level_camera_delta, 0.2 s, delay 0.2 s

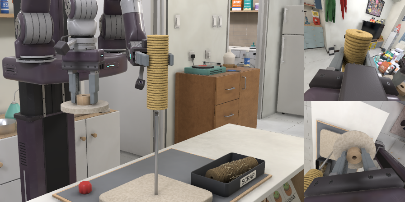R -169 197 978, 0 100 0, -98 1 21, 39. L 16 104 1010, 26 1 -96, -96 0 -26, 55. Base. Camera 508, 0 20 98, 100 0 0

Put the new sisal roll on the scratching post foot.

R500500500500500500489 L500507501500500500490 B500500500
